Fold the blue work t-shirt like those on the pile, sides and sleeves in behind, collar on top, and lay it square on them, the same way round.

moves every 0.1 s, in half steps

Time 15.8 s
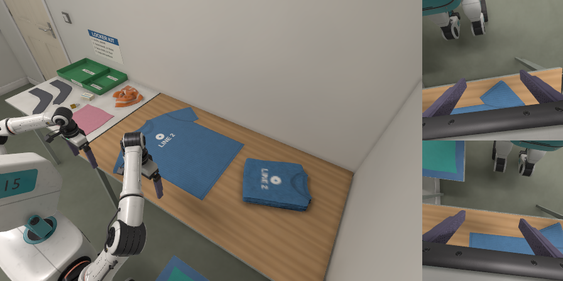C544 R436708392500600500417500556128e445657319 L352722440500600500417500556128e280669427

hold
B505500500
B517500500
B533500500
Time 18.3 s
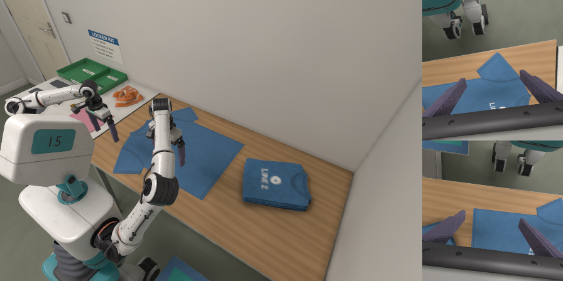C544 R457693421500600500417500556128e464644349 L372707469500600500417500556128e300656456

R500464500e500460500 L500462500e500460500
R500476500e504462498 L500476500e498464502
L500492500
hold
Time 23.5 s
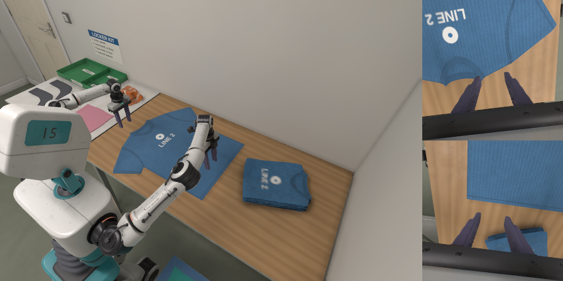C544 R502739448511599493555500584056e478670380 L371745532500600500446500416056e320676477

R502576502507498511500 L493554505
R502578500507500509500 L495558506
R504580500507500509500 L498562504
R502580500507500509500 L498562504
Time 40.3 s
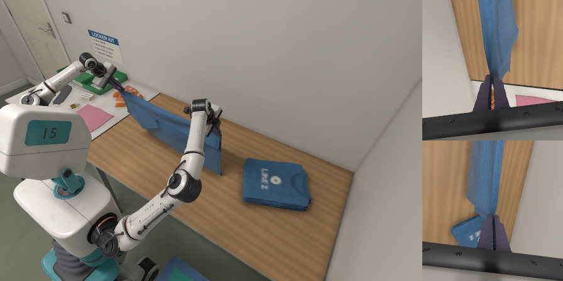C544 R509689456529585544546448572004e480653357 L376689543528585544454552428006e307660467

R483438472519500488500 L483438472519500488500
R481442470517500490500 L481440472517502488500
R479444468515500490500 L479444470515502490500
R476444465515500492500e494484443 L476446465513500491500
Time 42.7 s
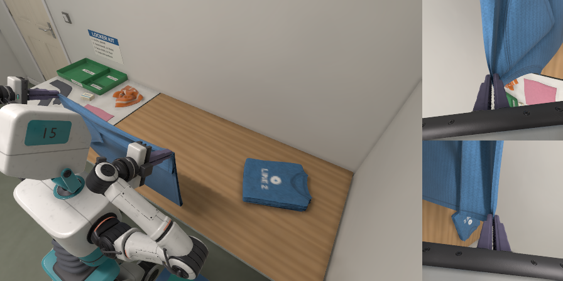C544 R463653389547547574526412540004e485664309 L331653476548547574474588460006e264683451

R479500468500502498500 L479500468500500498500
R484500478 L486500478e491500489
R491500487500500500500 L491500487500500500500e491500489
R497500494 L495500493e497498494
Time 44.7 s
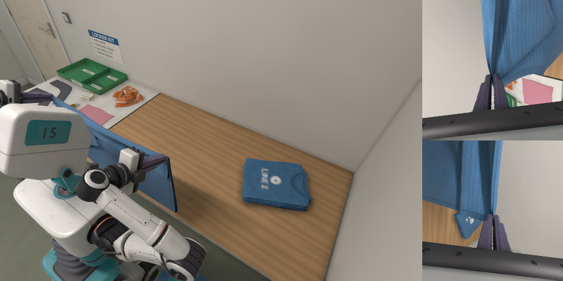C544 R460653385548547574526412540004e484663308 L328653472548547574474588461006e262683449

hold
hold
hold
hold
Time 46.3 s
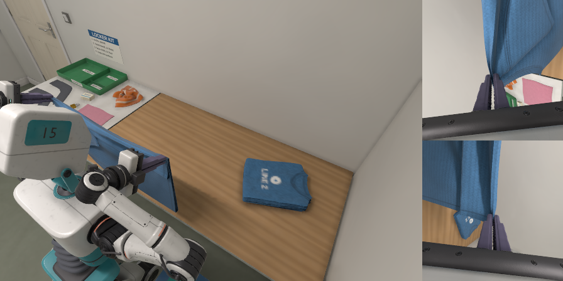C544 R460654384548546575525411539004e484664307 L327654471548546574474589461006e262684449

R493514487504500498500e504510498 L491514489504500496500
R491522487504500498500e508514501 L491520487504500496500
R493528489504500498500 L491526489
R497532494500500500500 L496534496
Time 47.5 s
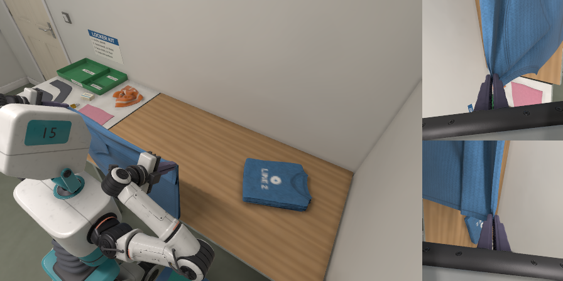C544 R466672393544557569531418548004e490672310 L333672480544558569469582451004e260693449

R538520558489500507500e504496519 L538518556489500507500
R537520554489500507500e507496525 L537520554491500507500e522482520
R535524552489500507500 L535524552491500507500e520484520
R533528548491500507500 L533530548489500507500e514488516
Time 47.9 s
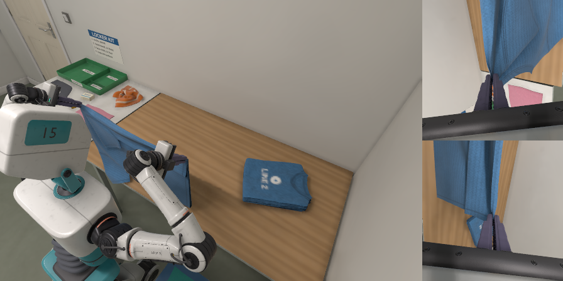C544 R474677405541566563536425556003e491671316 L341677492540566563464575444004e264689453

R530530543491500505500 L530530543491500505500e515490514
R530534541491500505500 L528534543491500505500
R530538543491500505500 L528538543491500505500
R528540543491500505500 L528540541491500505500
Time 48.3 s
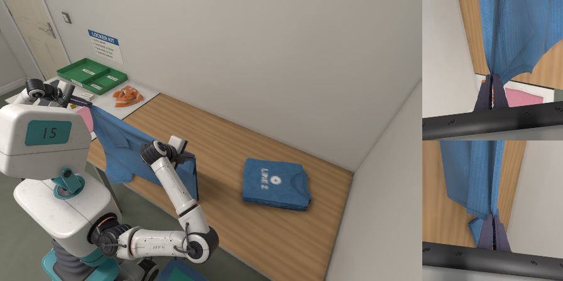C544 R481685415537572558539431561003e493672321 L348685502537573558461569439004e268687456

R528540541491500505500 L528542541491500507500
R528544539491500507500 L526542541491500507500
R526546539491500507500 L526544541491500505500
R526546539491500505500 L526546539491500505500
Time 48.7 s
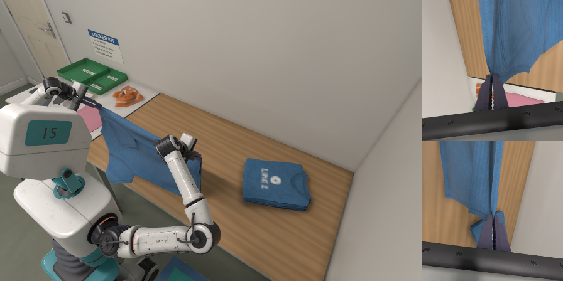C544 R488696425533579552543438566003e495674327 L355696512533579551457561434004e272686460

R526546539489500505500 L526548539491500505500
R528548539489500505500 L526548539491500505500
R526548539491500505500 L526548539491500507500
R526548539491500505500 L526546539491500507500
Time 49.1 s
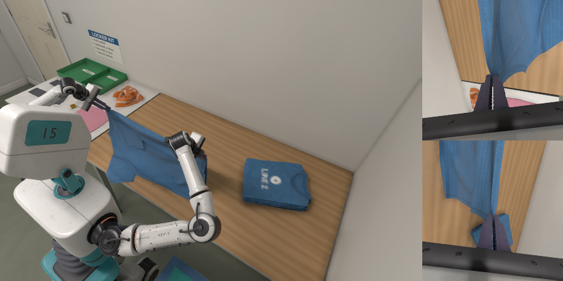C544 R494707434529584546545446571003e496676335 L361707520529584545454554430004e278685465

R526546539491500505500 L526546539491500505500
R526546539491502505500 L524546539491498505500
R526544539493502505500 L526546539491498505500e534494520
R526544539 L526546539e529494515
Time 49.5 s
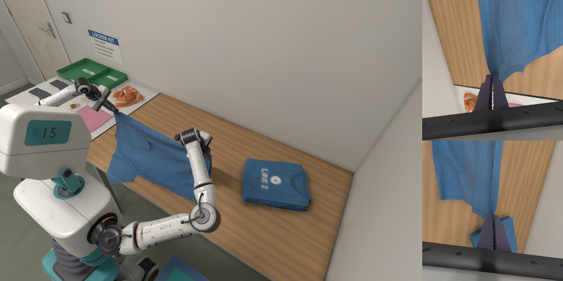C544 R500717443526588540548452574003e496678344 L367717529525588539452547426004e286684470

R528546539 L526544539502500500500e521504512
R528546537502500498500 L526544539504500498500
R526544539504498496500 L526544539504500496500
R526544539 L526544539
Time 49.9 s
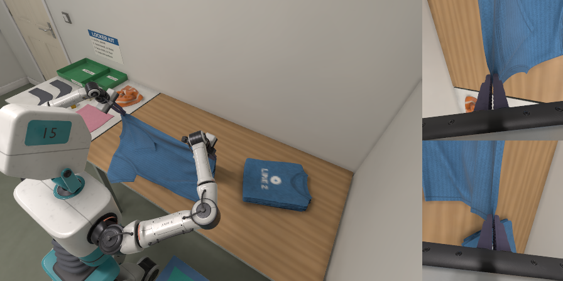C544 R506728451527587541547451573003e496682349 L373727538526587541453549427004e291685473

R526544539502500498500 L524546539502500498500
R526546539504500498500 L524546539504500498500
R524546537 L526546539
R526546537502500498500 L526544539504500498500
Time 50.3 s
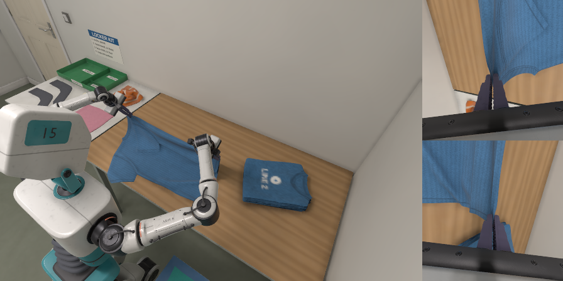C544 R511738460527586543547449572003e496687355 L378738546527586543453551427004e297688476

R526546539502502496500 L526546539
R526546539504502496500 L524546539502500496500
R526546537504500498500 L524546537502500496500
R526546537504500498500 L524544537504500498500
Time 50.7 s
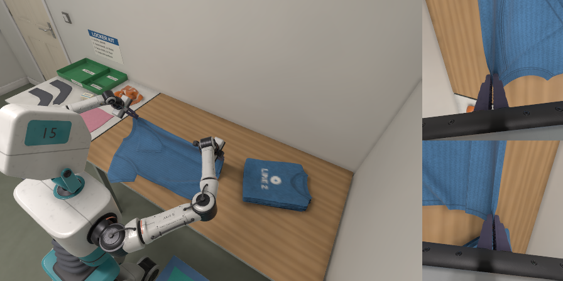C544 R517748468529585544546447571003e495692362 L384748555529585544454553428004e304692479

R524544539 L526546537504500498500
R524544537502500496500 L526546539504500498500
R524544537504500496500 L524544539504500498500
R524544535506500497500 L524542535504500496500
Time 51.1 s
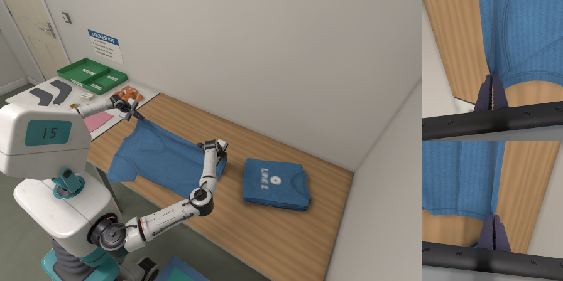C544 R523758476530583546545445570003e492697370 L390758563530584546455555430004e314697481

R525542533506500497500 L522540535506500497500
R523538533504500496500 L521540532506500497500
R521536530504500496500 L519538530506500497500
R519534528504500496500 L517534528
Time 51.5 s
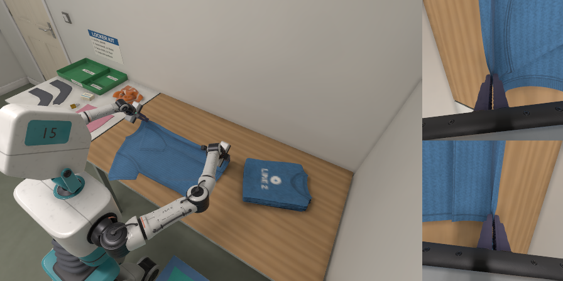C544 R527766483531581549544442568003e488703377 L394766569532581549456558432004e322703481

R518530524504500496500 L517530526504500498500
R514526522504500496500 L516526522504500498500
R512524519 L512522519504500498500
R510520515502502498500 L510518517504500498500
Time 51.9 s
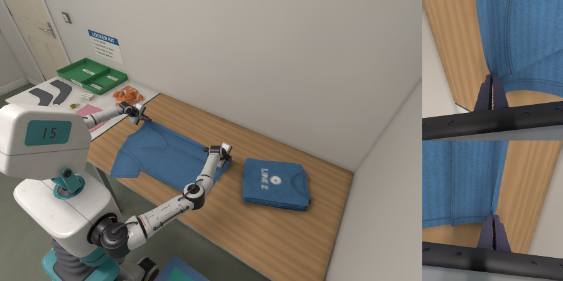C544 R531773488533579551543439567003e484708383 L397773574533580551456560433004e330708481

R509514511502502498500 L509516513
R507510509502500498500 L505510509502498498500
L504504504
R502502502
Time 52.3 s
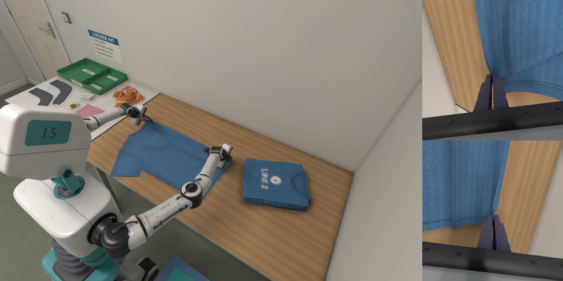C544 R532775489533579552543438566003e481710385 L399775576533579552457562434004e333710480

hold
hold
hold
hold
R500498500500500500510 L500498502500500500510
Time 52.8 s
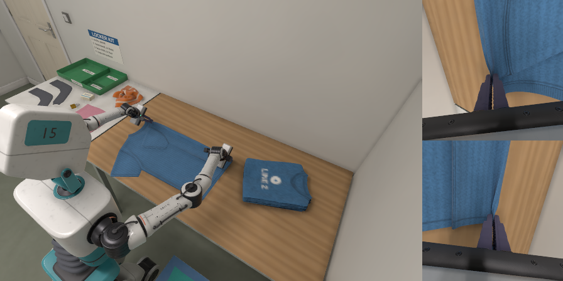C544 R532775489534579552543438566003e481710386 L399775576533579552457562434004e334710480

R502496502500500500515 L500496502500500500514
R502494502 L502496502
R502494504500500500526 L502494504500500500525
R502494504 L502494504
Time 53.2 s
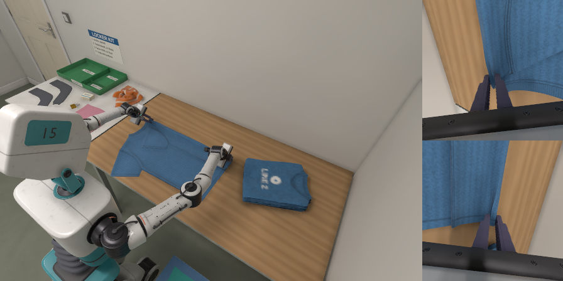C544 R532774490534579552543438566025e481710386 L399774577533579552457561434023e335710480

R502494504500500500511 L504494502500502500513
R502494502 L504494502
R500494502500500500504 L502494502500500500503
R500486500 L500486500
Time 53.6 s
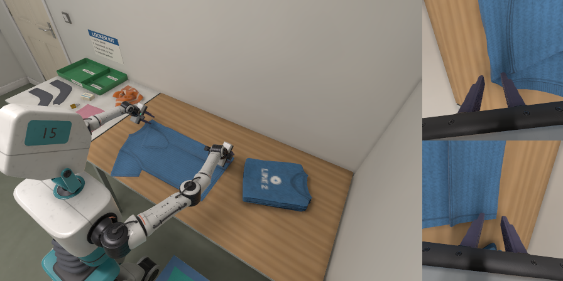C544 R532773490533579552543438566040e480710387 L399772577533579552457561434039e336709480

R498474498498500502508 L498476498498500502508
R497456494496500504500 L495458493496500504500
R493444491493500505503 L495444489493500505503
R490442485489500505500 L490440485489500505500
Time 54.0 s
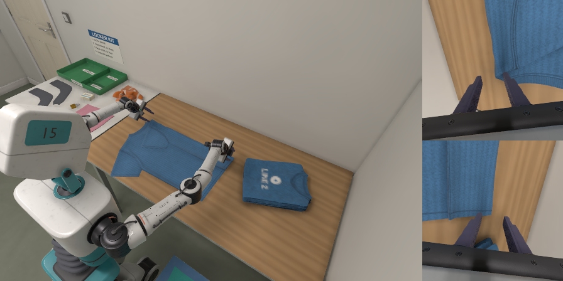C544 R532764489532581549544441568051e481704387 L398764576531581549456558432050e335704480

R486446480487500507500 L490444479487500507500
R482452478487500509500 L487448474487500509500
R481456472485500510500 L487452466485500510500
R478458465485500510500 L486454458485500510500
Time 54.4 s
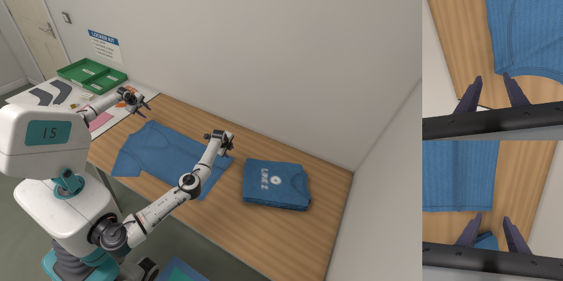C544 R529754485527586542547450572051e480697388 L396753571527586542453550428050e337697480

R474460463485500510500 L487456452485500510500
R470462457483500510500 L484458444485498510500
R465464454483500510500 L485460436483500510500
R463470448485500508500 L483464430483500510500
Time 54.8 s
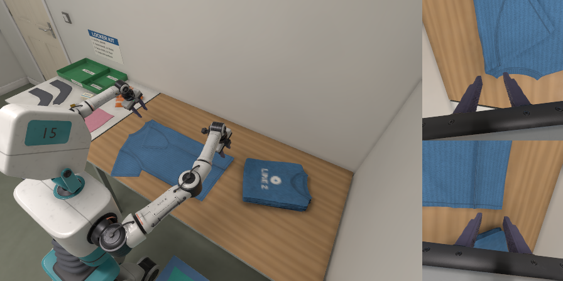C544 R521744475520593530551464578051e481691385 L392743558519593531449536422050e332689480

R462474442485500510500 L484470424483500508500e466470498
R456478437483500510500 L485474418483500508500e462470496
R452482437485500510500 L483480412483500510500
R454488437485500510500e520482462 L483486412485500510500
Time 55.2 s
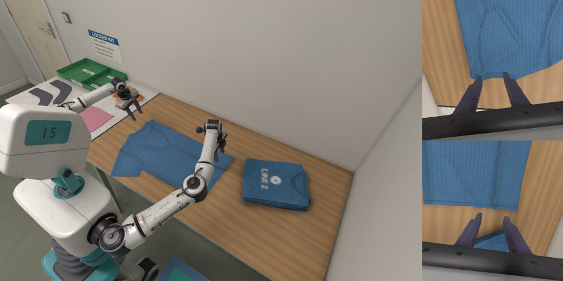C544 R512739462513597520553476582051e487687376 L389737541512597520447523418050e324683479

R458492441487500511500 L484492420487500509500
R466496456489500507500 L488496438489500505500
R479500472493500505500 L494500459492500503500
R489502487 L498502480
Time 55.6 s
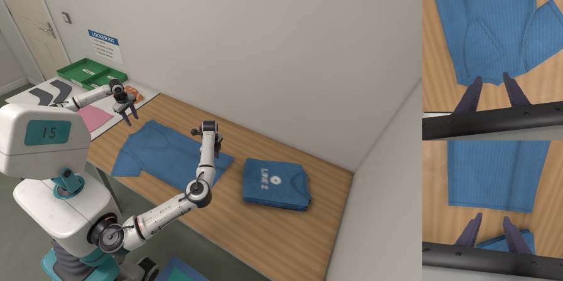C544 R505738452508599513554485583051e490685370 L386735527508599513446515417050e318682479

hold
R500500500498500500500
hold
hold
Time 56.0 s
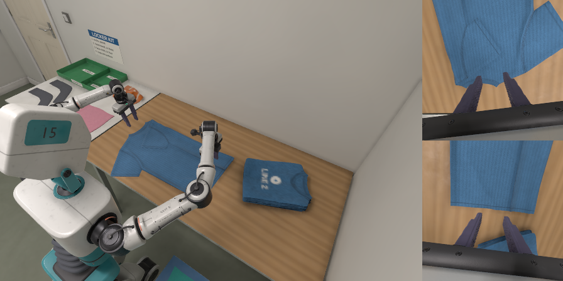C544 R504738452508599512554486583051e490684370 L386735526508599512446514417050e318682479

hold
hold
R498500496 L497500492
R495502491 L494502481498500502500
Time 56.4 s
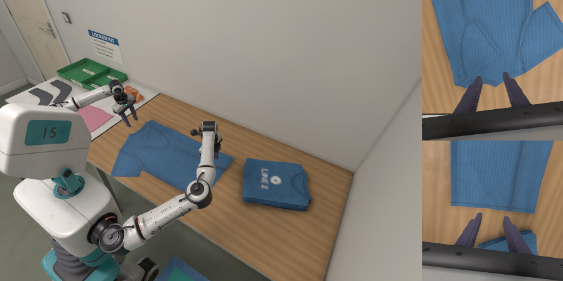C544 R504738451508599512554486583051e490684370 L385735525507599512446514417050e317682479

R490502485498500502500 L490504465
R486504478 L485508450498500502500
R483508472498500504500 L481512436496500502500
R479514468496500504497 L480516427494500501500
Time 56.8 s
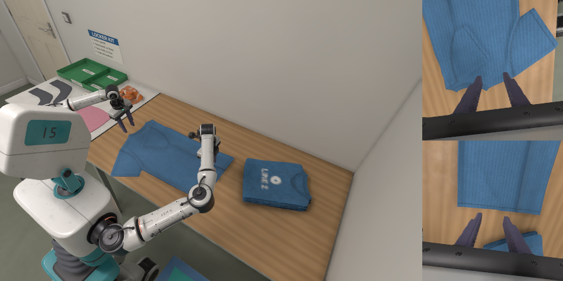C544 R501739446506599510554488583051e492685366 L382738513506599510446512417050e310683478

R478522465494500503500 L478524423494500503500
R478528463494500503500 L476530421494500503500
R478532463496500504500 L476536423494500503500
R478536465496500504500 L478540425494500503500
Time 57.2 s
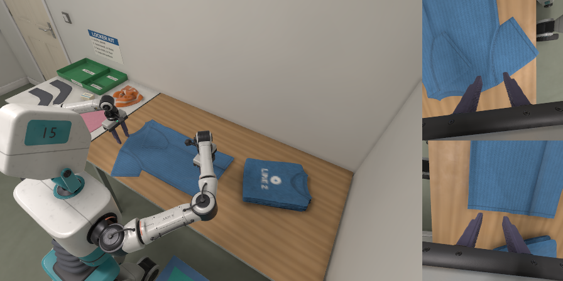C544 R496745438504600507554492584048e495688360 L376745496504600507446508416050e302686477

R479540466493500505500 L477544429494500503500e475510493
R481544468493500505500 L479546435494500503497e479508494
R483546470494500503497 L480548440494500503497
R483548470496500504500 L482552442494500503500
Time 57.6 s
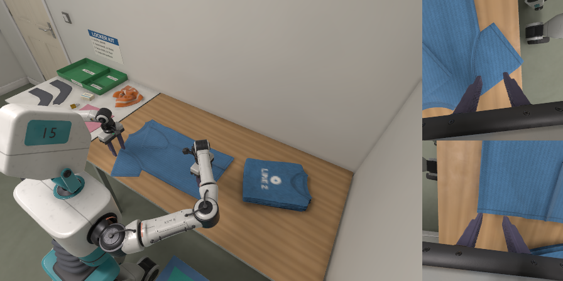C544 R492755431502600502554497584048e497691356 L372755482501600503446503416048e296688476

R483552472496500504500 L482554446494500503500
R485556472 L481554450
R487560474 L485560456
R490562479e503516486 L488564465
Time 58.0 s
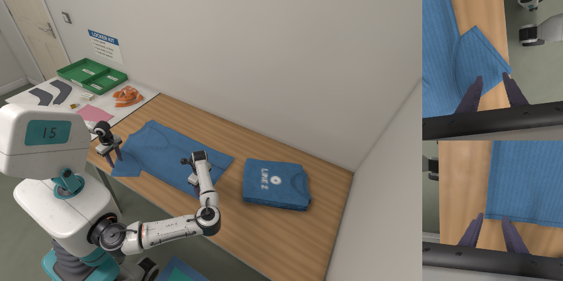C544 R489766426501600501554499584045e498697351 L368766473500600501446501416047e293693475

R495556487 L492558479e498516500
R498542496 L497548494
R498528498 L500532500
R500518500 L498522500
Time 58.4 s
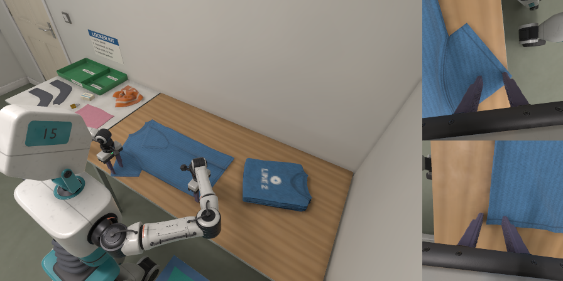C544 R488777424500600500554499584045e499699350 L367777470500600501446501416047e293696475

L500510500
R500502500
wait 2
R500502502 L500500500
R500504502 L500502500
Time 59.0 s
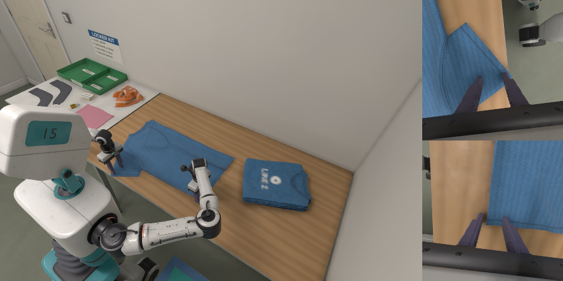C544 R488777424500600501554499584045e499699350 L367778470500600501446501416047e293697475

R502508500 L500506502
R502510500 L500508502
R502512502 L498508502
R502512502 L498508502
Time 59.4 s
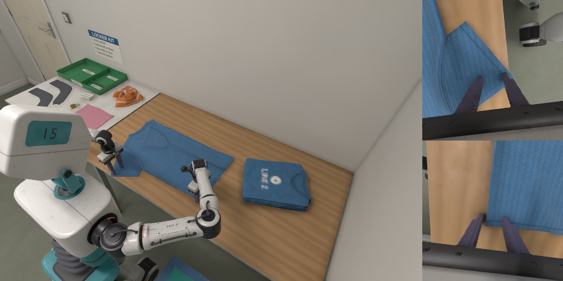C544 R488779425500600501554499584045e499700351 L367780470500600501446501416047e293698475

R502508500 L500506500
R502506500 L500504500
hold
hold
R502506500498500502494 L502504502500500502492
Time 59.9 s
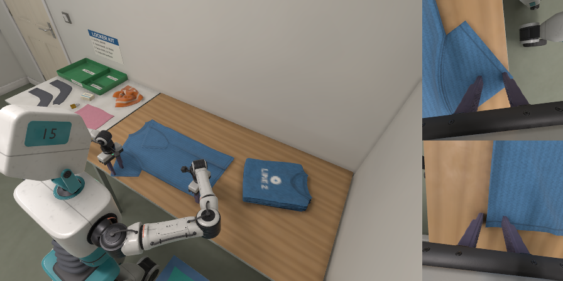C544 R488780425501600501554499584044e499701351 L367780470500600501446501416047e294698475

R504506502498500502489 L502504504500500502490
R506506505 L503504506500500500490
R504506504498500500494 L505504509
R504506504 L505504509500500500490
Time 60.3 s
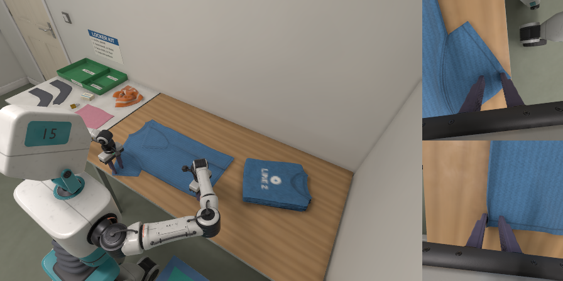C544 R489780426500600501554499584027e498701352 L368780471500600500446500416037e294698476

R504506504500500500494 L503504506500500500490
R504506504 L503504506500500500490
R504506504498500500495 L503504506500500500490
R504506504 L505504507
